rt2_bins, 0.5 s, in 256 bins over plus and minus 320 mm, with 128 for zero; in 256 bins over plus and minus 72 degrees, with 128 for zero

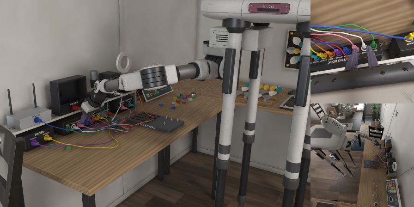R 807 266 90, 57 -1 -82, 0 100 0, 23. Base. Camera -345 1354 665, 53 -79 -30, -83 -56 1

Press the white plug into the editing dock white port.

0 133 128 122 128 128 128 202 128 128 128
